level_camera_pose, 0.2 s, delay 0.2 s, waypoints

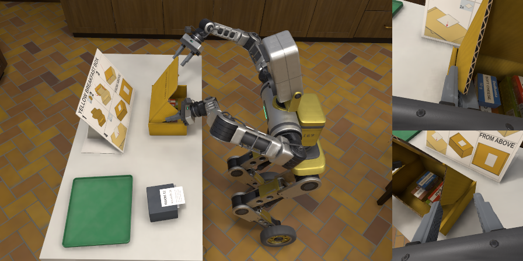R -64 1077 1337, -63 58 -52, -69 -11 72, 48. L -105 1175 1049, -91 41 -1, -1 0 100, 2. Base. Camera 1287, 1 77 64, 100 -2 0
R484769584437558448431489572048 L474794512409541499499500600002 B500500500

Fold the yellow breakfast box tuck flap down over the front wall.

R472751582458561433413493548053 L474794512409541499499500600001
